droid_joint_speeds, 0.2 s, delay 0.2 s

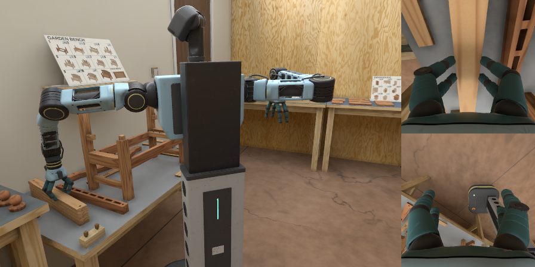R joints 90 130 -79 134 -82 98 5, 218 -468 361, 0 0 -100, -100 0 0, 112, tips 19 -66 131, 19 66 131, -19 66 131, -19 -66 131. L joints 14 92 -62 80 -76 43 -71, 280 604 82, 0 0 -100, 61 -80 0, 39, tips 19 27 131, 19 -28 131, -19 -28 131, -19 27 131. Torso joints 662. Base. Camera -908 274 648, 92 -27 -27, -29 -96 -3

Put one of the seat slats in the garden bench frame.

[0.00, 0.00, 0.00, 0.00, 0.00, 0.00, 0.00, 0.00, 0.000, 0.000, 0.000, 0.000, 0.000, 0.000, 0.000, 0.000, 0.000, 0.000, 0.000, 0.000, 0.03, 0.28, 0.02, 0.26, 0.08, 0.06, 0.05, 0.79, 0.000, 0.000, 0.000, 0.000, 0.000, 0.000, 0.000, 0.000, 0.000, 0.000, 0.000, 0.000, 0.000, 0.000, 0.000, 0.00]
